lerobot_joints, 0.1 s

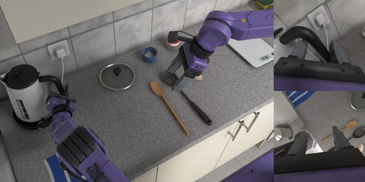R joints 139 35 61 108 112 66 -24, 473 -27 321, 18 40 -90, 91 -42 0, 66. L joints 104 16 8 66 -55 58 136, 782 273 143, 96 -28 -5, -24 -73 -64, 58. Torso joints 842. Camera 31 367 992, 53 -31 -79, -50 -87 0
{"right_j1.pos": 138.5, "right_j2.pos": 34.8, "right_j3.pos": 61.3, "right_j4.pos": 108.2, "right_j5.pos": 112.2, "right_j6.pos": 65.7, "right_j7.pos": -23.6, "right_grip.pos": 70, "left_j1.pos": 104.2, "left_j2.pos": 16.5, "left_j3.pos": 8.3, "left_j4.pos": 66.5, "left_j5.pos": -54.5, "left_j6.pos": 58.3, "left_j7.pos": 136.3, "left_grip.pos": 62, "t1.pos": 841.8}

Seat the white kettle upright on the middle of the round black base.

{"right_j1.pos": 138.9, "right_j2.pos": 35.3, "right_j3.pos": 61.2, "right_j4.pos": 108.9, "right_j5.pos": 112.1, "right_j6.pos": 65.6, "right_j7.pos": -23.3, "right_grip.pos": 70, "left_j1.pos": 106.3, "left_j2.pos": 17.0, "left_j3.pos": 6.9, "left_j4.pos": 69.7, "left_j5.pos": -60.1, "left_j6.pos": 61.0, "left_j7.pos": 136.7, "left_grip.pos": 57, "t1.pos": 842.2}
